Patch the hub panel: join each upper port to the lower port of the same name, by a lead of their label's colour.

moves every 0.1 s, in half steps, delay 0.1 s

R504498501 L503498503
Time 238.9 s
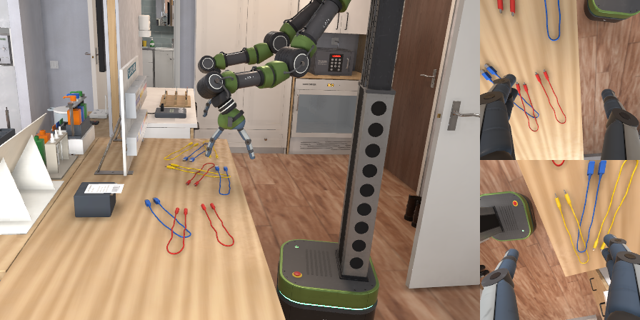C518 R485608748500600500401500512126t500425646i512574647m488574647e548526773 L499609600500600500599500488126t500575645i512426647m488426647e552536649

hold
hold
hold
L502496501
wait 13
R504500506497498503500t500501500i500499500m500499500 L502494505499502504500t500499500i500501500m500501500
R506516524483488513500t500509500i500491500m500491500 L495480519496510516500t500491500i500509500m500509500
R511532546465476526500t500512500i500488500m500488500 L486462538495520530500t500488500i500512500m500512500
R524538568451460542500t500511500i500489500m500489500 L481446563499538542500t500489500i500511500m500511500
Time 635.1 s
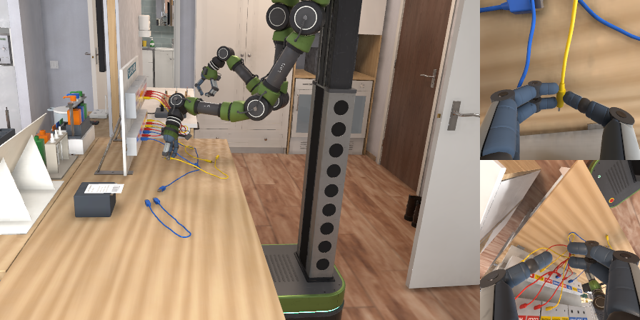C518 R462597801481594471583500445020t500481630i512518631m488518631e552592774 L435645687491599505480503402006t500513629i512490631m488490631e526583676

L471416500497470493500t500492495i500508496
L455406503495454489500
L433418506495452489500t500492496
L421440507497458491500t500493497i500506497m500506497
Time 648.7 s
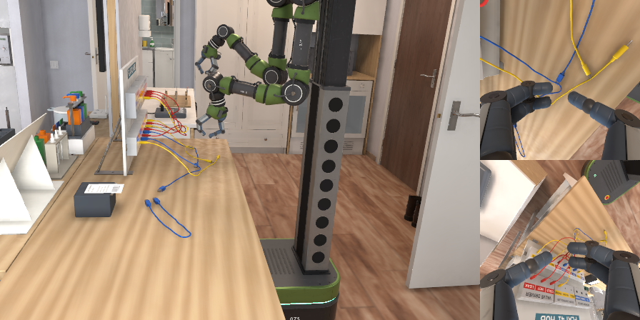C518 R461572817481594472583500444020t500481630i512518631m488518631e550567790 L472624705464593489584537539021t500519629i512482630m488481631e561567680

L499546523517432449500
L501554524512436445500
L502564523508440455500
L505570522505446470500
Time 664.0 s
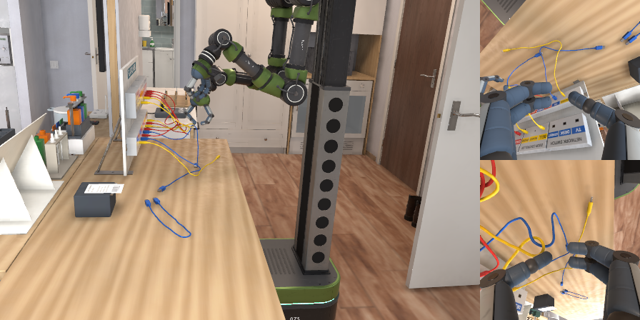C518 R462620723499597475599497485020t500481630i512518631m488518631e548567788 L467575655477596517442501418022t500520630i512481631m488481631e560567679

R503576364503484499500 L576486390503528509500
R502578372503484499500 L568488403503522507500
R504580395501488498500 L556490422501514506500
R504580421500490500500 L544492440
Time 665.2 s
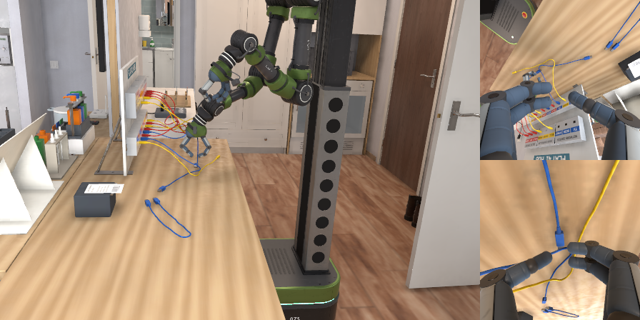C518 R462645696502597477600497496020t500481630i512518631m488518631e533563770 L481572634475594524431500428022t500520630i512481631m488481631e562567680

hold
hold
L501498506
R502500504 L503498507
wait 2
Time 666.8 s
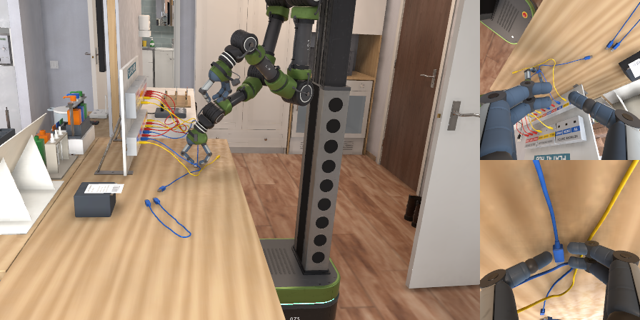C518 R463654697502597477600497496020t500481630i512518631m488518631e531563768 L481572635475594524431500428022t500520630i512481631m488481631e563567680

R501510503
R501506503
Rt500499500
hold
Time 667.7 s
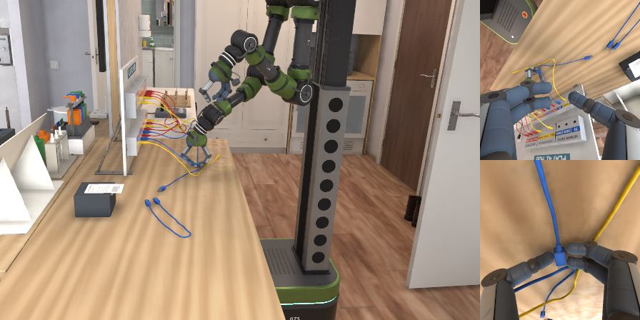C518 R462655696502597477600497496014t500484629i512516630m488515631e530562767 L481572635475594524431500428022t500520630i512481631m488481631e562567680

R505504503t500499501i500496501m500500499
Rt500501500i500500501m500499499
Rt500504498i500498499m500496498
Rt500508495i500496497m500493497
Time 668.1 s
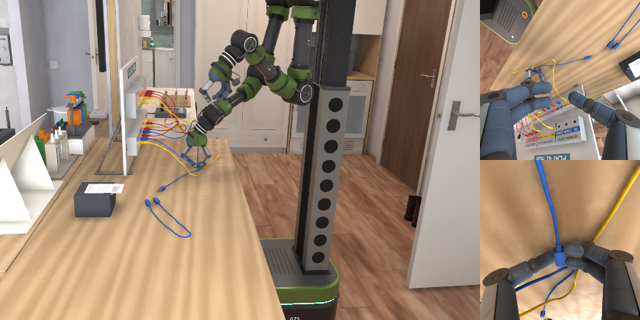C518 R463655696502597477600497496012t500484629i512513630m488514631e530562767 L481572635475594524431500428022t500520630i512481631m488481631e562567680

Rt500510494i500494497m500492496
R502494504
R502484504
R502474504t500507497i500495498m500494497
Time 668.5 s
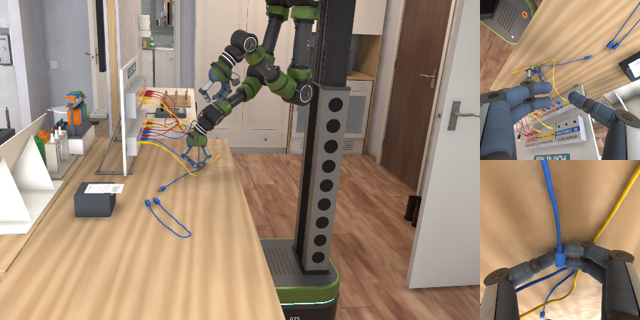C518 R463655697502597478600497496009t500486628i512513630m488513630e530562767 L481572635475594524431500428022t500520630i512481631m488481631e562567680

R503466502t500505498i500496498m500495498
R503464502
R502462501
R502466501
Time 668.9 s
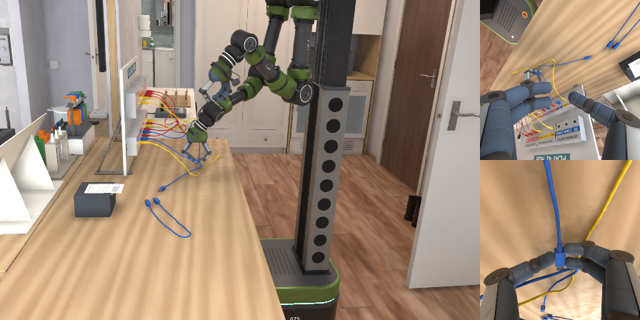C518 R463649697502597477600497496010t500486628i512513630m488513630e532563769 L481572635475594524431500428022t500520630i512481631m488481631e562567680

R502470501
R501476503
R502482501
hold
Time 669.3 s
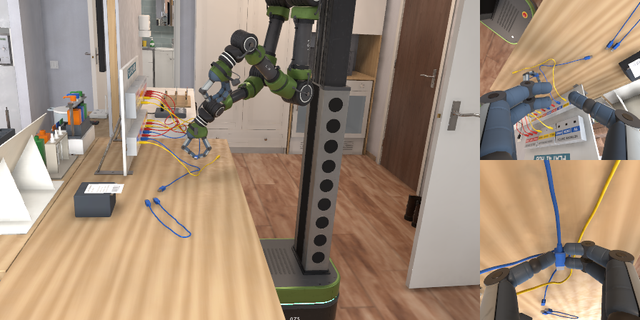C518 R463646697502597477600497496010t500486628i512513630m488513630e533564770 L481572635475594524431500428022t500520630i512481631m488481631e563567680

hold
hold
hold
R499472504500504500500t500507496i500495497m500494497
R496444507501510498500t500510494i500492496m500491496
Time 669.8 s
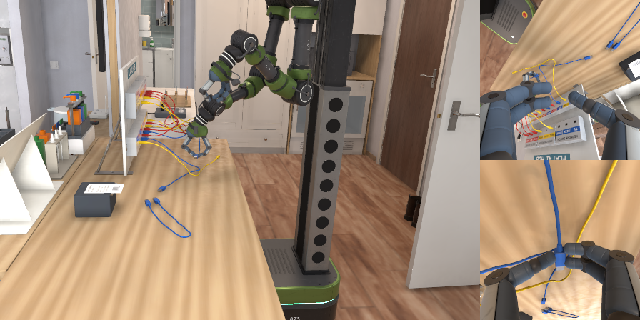C518 R463645697502597477600497496010t500486628i512513630m488513630e534564771 L481572635475594524431500428022t500520630i512481631m488481631e563567680

R492412512499524497500
R489390514499538497500t500510494
R482374517499554497500t500511494i500491496m500490495
R473364516499568497500t500512493i500490495m500489494
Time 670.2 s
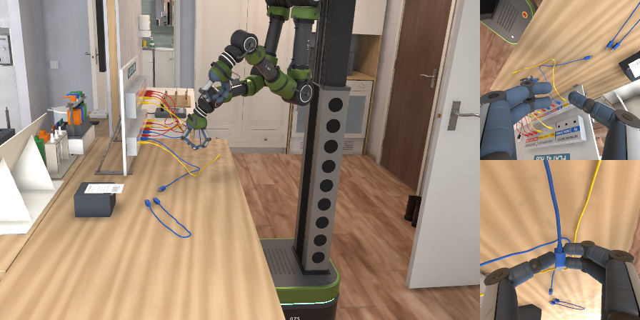C518 R462634698501597477599496485009t500487628i512513630m488513630e535564772 L481572635475594524431500428022t500520630i512481631m488481631e563567680

R463364517499576497500t500514492i500488494m500488494
R454368516499582497500t500514491i500488493m500487493
R440376516499584497500
R425386513498586496500i500487493
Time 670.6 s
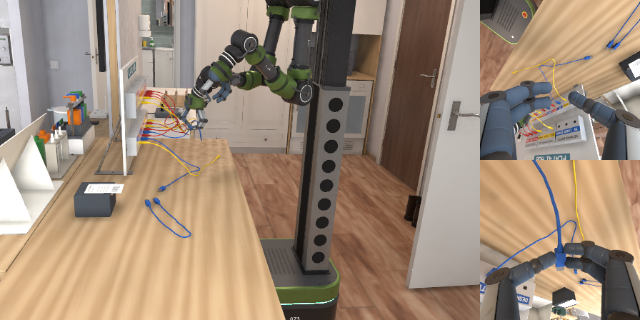C518 R455611700492597478583494444008t500487627i512513630m488513630e530562767 L481572635475594524431500428022t500520630i512481631m488481631e562567680

R406400513498586496500
R393414511498584496500
R378434509499578497500t500512493i500488493m500488493
R371456504499570497500t500508496i500491495m500491495
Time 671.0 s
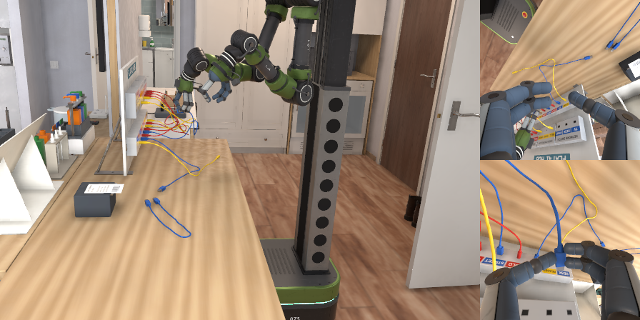C518 R442597702485597481554492416008t500488627i512513630m488513630e519556758 L481572635475594524431500428022t500520630i512481631m488481631e563567680

R376478500500556500500
R390494497500540500500t500510495i500490495m500490495
R413504498499524502500t500512493i500489494m500489494
R438506500t500513492i500488493m500488493
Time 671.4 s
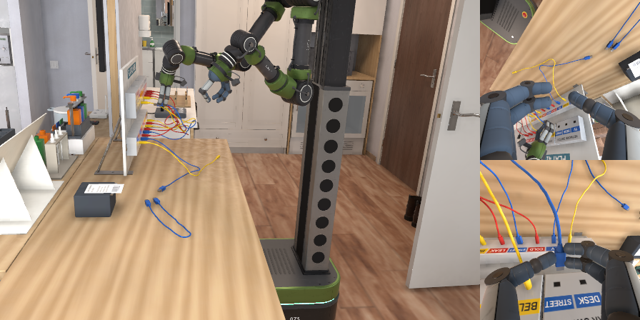C518 R422592702481597487523491403009t500487628i512513630m488513630e502543748 L481572635475594524431500428022t500520630i512481631m488481631e563567680

R461506501t500514491i500487492m500487492
R478502500t500512493i500488493m500488493
R490502501t500508496i500491495m500491495
hold
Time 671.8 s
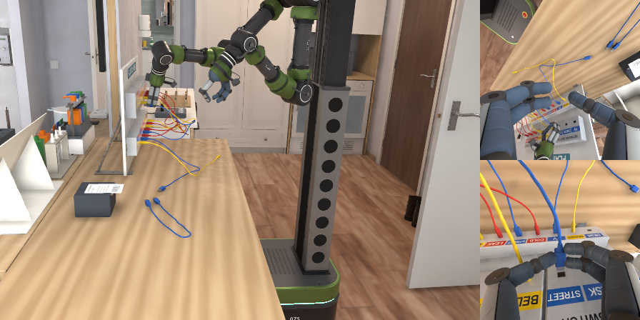C518 R413593701480597487518491402008t500487627i512513630m488513630e495536745 L481572635475594524431500428022t500520630i512481631m488481631e563567681

hold
R501498503t500509495
hold
hold
R496496502493498493500
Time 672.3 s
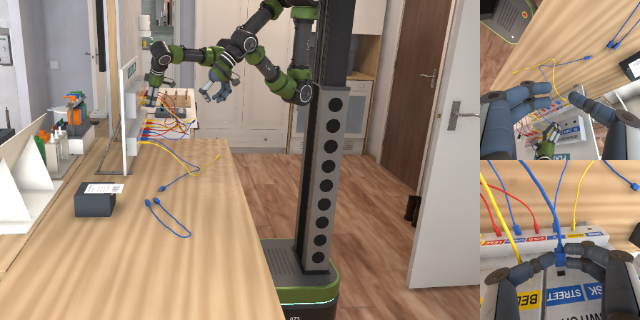C518 R413593701480597487518491402009t500487628i512513630m488513630e495535745 L481572635475594524431500428022t500520630i512481631m488481631e563567681

R491496499485496486500
R486496500485496486500
R486496500
R486496500
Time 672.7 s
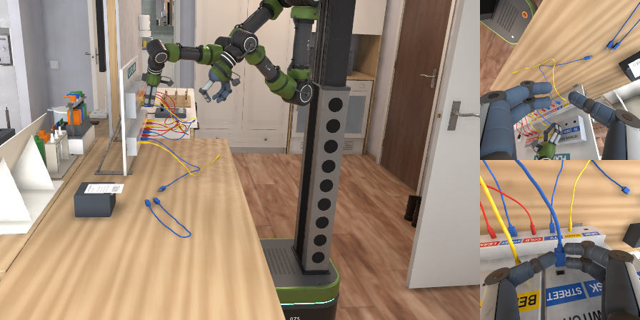C518 R411593701486597481519484403009t500487628i512513630m488513630e492533746 L481572635475594524431500428022t500520630i512481631m488481631e563567681

R486498500
R488496500
R490498501
R492498502t500510494i500489493m500489494
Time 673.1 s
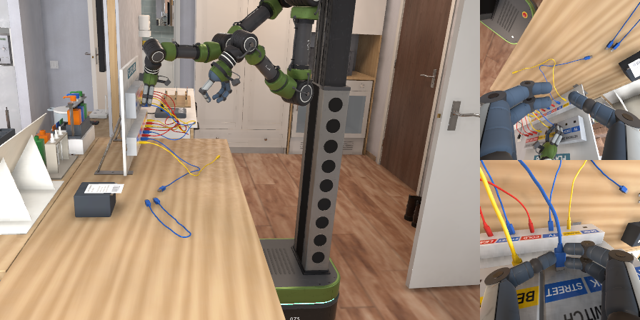C518 R409593700487597480519483403009t500487628i512513630m488513630e489530745 L481572635475594524431500428022t500520630i512481631m488481631e563567681

Rt500512493i500488492m500488493
Rt500513492i500487492m500487492
R493498503
Rm500487493
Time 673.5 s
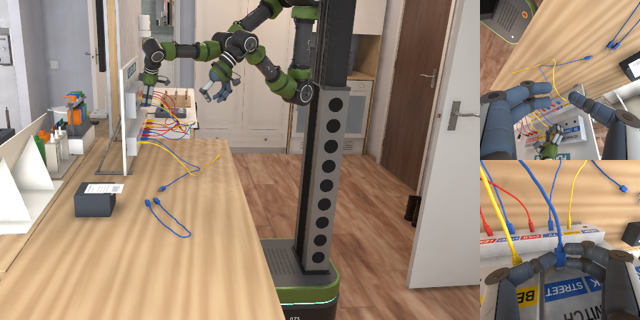C518 R408593700487597480519483403008t500487627i512513630m488512630e489529745 L481572635475594524431500428022t500520630i512481631m488481631e563567680

Rt500513493
hold
hold
R489498502t500518487i500482488m500483489
R480498501t500519486m500481488
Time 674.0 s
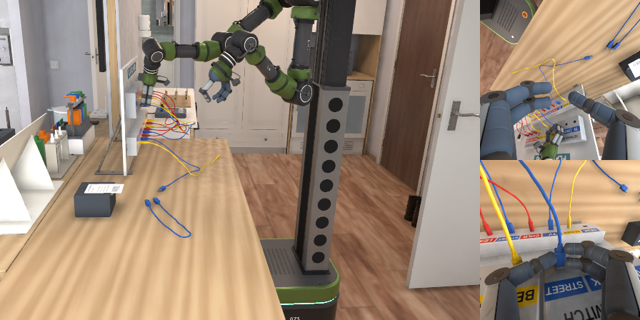C518 R408593700487597480519483403008t500487627i512513630m488513630e488528745 L481572635475594524431500428022t500520630i512481631m488481631e563567680

R476498501i500481487
R473498501t500518488
Rt500519485i500482490
hold
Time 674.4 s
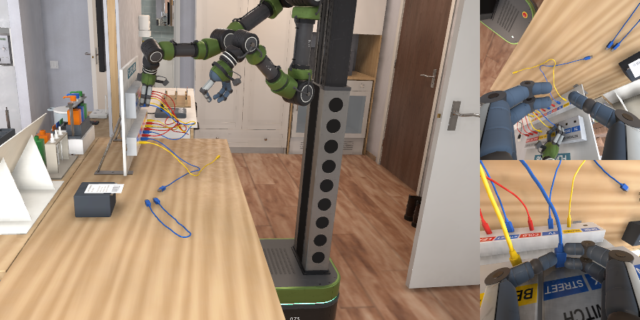C518 R407593700487597480519483403008t500488626i512514629m488512630e486525744 L482572635475594524431500428022t500520630i512481631m488481631e563567680

R491496503
R498496503
hold
R498496503
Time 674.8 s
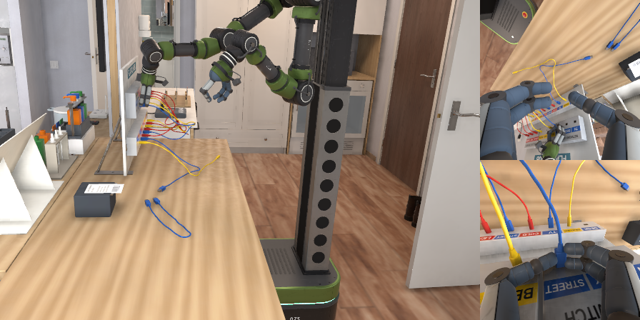C518 R406593700487597480519483403007t500488626i512514630m488513630e486525744 L481572635475594524431500428022t500520630i512481631m488481631e562567680

hold
hold
hold
hold
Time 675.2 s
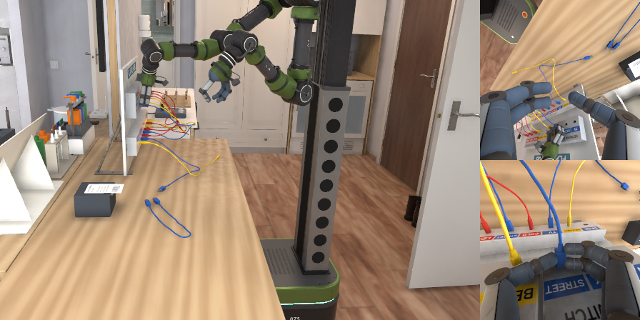C518 R407593700487597480519483403007t500489626i512514630m488513630e487526744 L481572635475594524431500428022t500520630i512481631m488481631e562567680

Rt500515490i500486493m500485492
Rt500505497i500495498m500494498
Rt500499500i500501500m500500501
Rt500498500i500502500m500501500
Rt500497500i500503500m500503500
Rm500502499
Rm500502499
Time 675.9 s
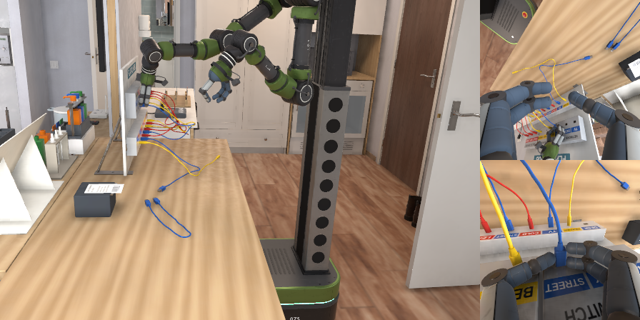C518 R406593700487597480519483403014t500485626i512517630m488515631e487526744 L481572635475594524431500428022t500520630i512481631m488481631e563567680

hold
R504492505t500501500
R519480508
R541464514m500501500
R572456521
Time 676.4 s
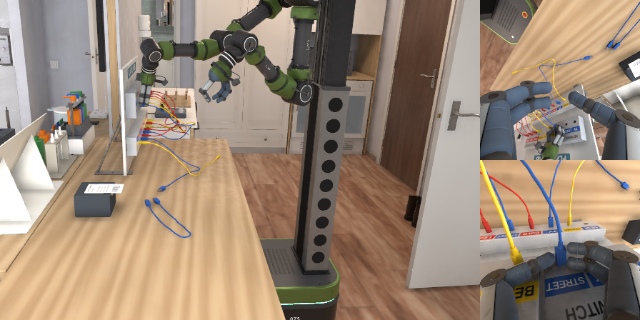C518 R407592700487597480519483403015t500485626i512517630m488517630e489530746 L481572635475594524431500428022t500520630i512481631m488481631e563567681

R596456524498502503500t500498501m500502500
R605466523491504513500t500497502i500501500
R607476522484508525500t500496502
R615488525473516535500t500497502
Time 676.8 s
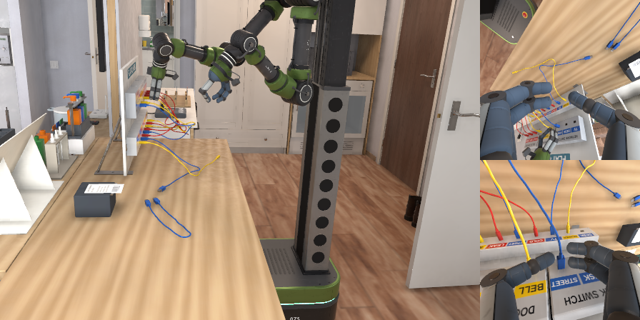C518 R420586703483596478518481404018t500483628i512518630m488518630e503546752 L481572635475594524431500428022t500520630i512481631m488481631e563567681

R626498530466526538500
R633514534459540533500
R631528537453552524500
R617542536450560511500
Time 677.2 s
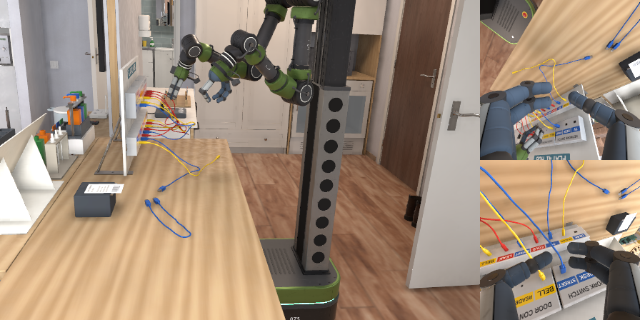C518 R436585706463587467511469406020t500481629i512518630m488519630e520558763 L481572635475594524431500428022t500520630i512481631m488481631e563567680

R599550535451564499500
R580554531454568487500
R567554529456570479500
R559554526458570473500
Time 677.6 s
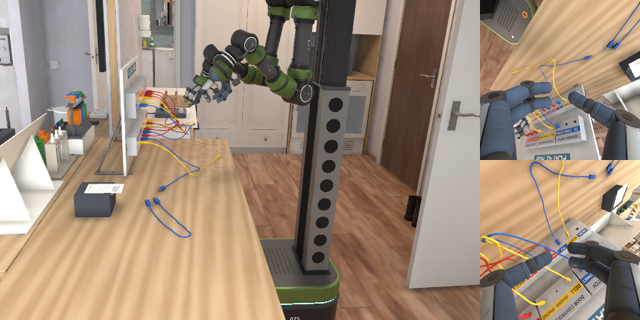C518 R453592711448576461482445418020t500481629i512518630m488519630e537565777 L481572635475594524431500428022t500520630i512481631m488481631e562567680

R554554523462570470500
R551552524467570467500
R550552523469570463500
R547554523476572460500
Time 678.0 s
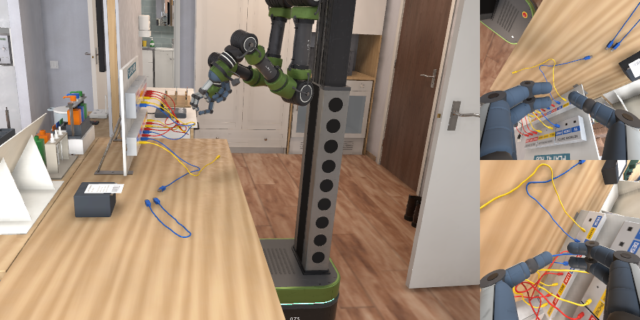C518 R462602715445576466442436450020t500481629i512518630m488519630e544567784 L481572635475594524431500428022t500520630i512481631m488481631e562567680

R545558522480572458500
R547562523486570455500
R547566526491570451500
R552574527498568448500
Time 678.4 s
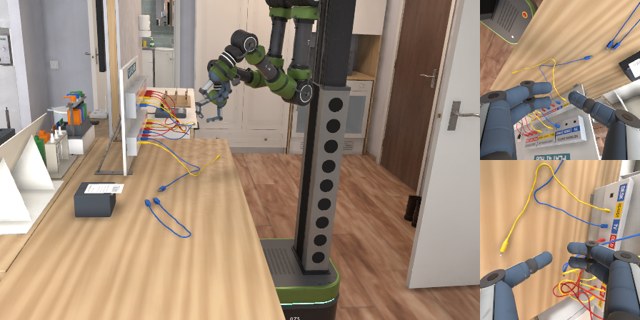C518 R469610718451584476418446480020t500481629i512518630m488519630e545567785 L481572635475594524431500428022t500520630i512481631m488481631e562567680

R554580528504564446500
R557592530514560445500
R559600531521552442500
R552602527525538447500
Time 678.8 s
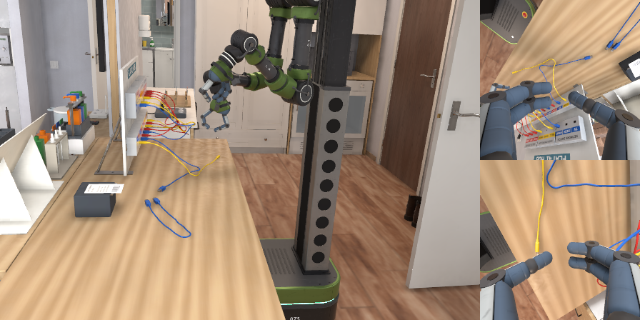C518 R477623723471595492405472513020t500481629i512518630m488519630e544567784 L481572635475594524431500428022t500520630i512481631m488481631e562567680

R541598522525524454500
R527580513518512469500
R516562508511504483500
R508540505505500492500
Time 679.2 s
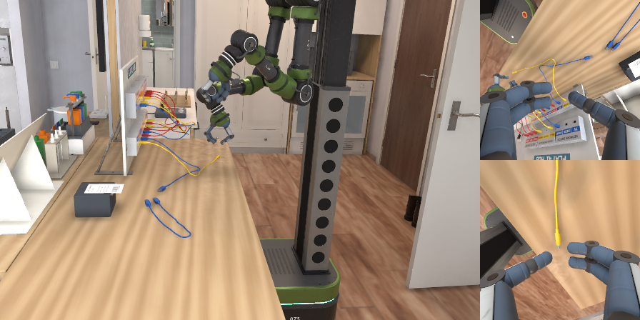C518 R485639727497600508404495527020t500481629i512518630m488519630e537566779 L481572635475594523431500428022t500520630i512481631m488481631e562567680

R505524503
R502512501
hold
hold
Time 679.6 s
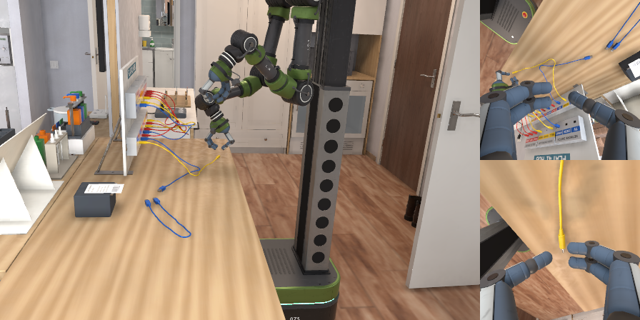C518 R486645727501599510404498527020t500481629i512518630m488519630e534565777 L481572635475594524431500428022t500520630i512481631m488481631e563567680

hold
hold
hold
R499510502
R496522502499498502500
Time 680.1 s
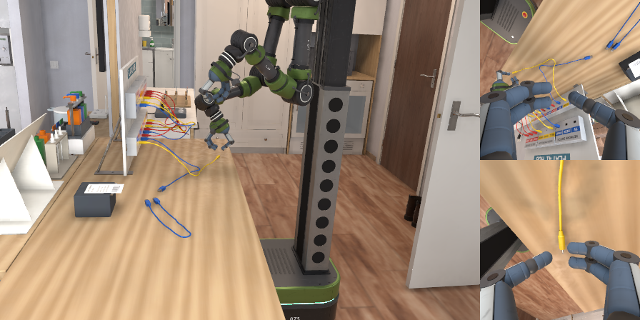C518 R486645727501599510404498527020t500481629i512518630m488519630e534565777 L481572635475594524431500428022t500520630i512481631m488481631e563567680

R493530503
R492534505
R495536504500498500500
R496536502
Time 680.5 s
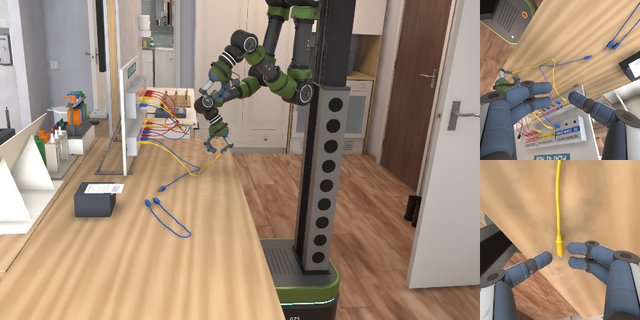C518 R484650727500600510404497526020t500481629i512518630m488519630e532564776 L481572635475594524431500428022t500520630i512481631m488481631e563567680

R500532500
R502526501
R502518501
R502510501
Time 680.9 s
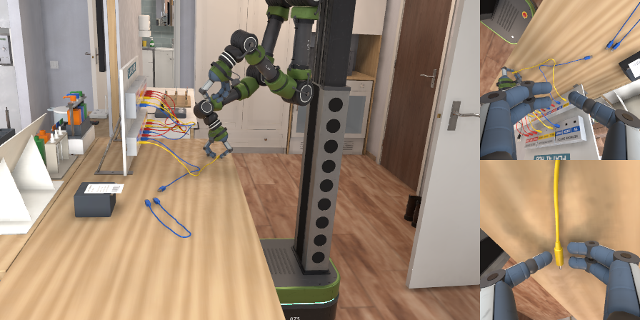C518 R484655727500599510403498526020t500481629i512518630m488519630e530564774 L481572635475594524431500428022t500520630i512481631m488481631e563567680

R502506501
Rt500499501
hold
Rt500498502
hold
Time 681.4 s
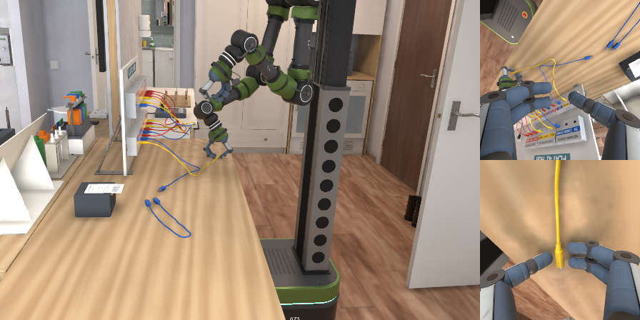C518 R484655727500600510403498526020t500482628i512518630m488519630e529563774 L481572635475594524431500428022t500520630i512481631m488481631e563567680

Rt500498503
hold
Rt500497503
Rt500502502i500496500m500496500
Rt500504501
Ri500495501m500496501
Rt500504501i500495501m500496501
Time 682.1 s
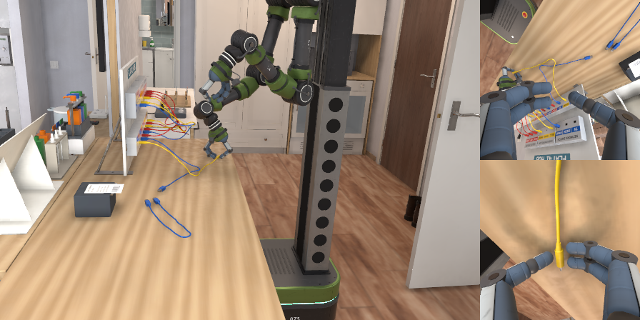C518 R484655727501600510403498526016t500483629i512516630m488516630e529563774 L481572635475594524431500428022t500520630i512481631m488481631e562567680

Rt500504501i500495500m500495500
Rt500504501i500495500m500495500
Rt500498501i500500499m500495500
Rt500501500i500499499m500499499
